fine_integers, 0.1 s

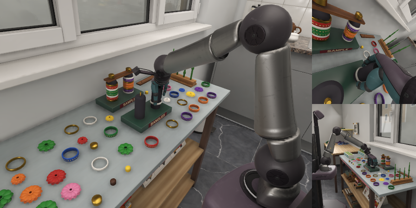R 592 52 71, 0 0 -100, 86 -50 0, 50, tips 15 11 124, 21 76 126, 4 77 125, -12 71 122, -28 73 109. Base. Camera -56 505 536, 69 -49 -53, -54 -84 8
59169,5223,7097,27200,15653,-38,5011,1455,1138,12441,2080,7550,12553,399,7747,12544,-1212,7065,12160,-2773,7317,10921,0,0,0

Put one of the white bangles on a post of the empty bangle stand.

59121,5223,6629,27197,15654,-38,5852,1455,638,12441,2080,8150,12553,399,8247,12544,-1212,7665,12160,-2773,7917,10921,2,-7,0
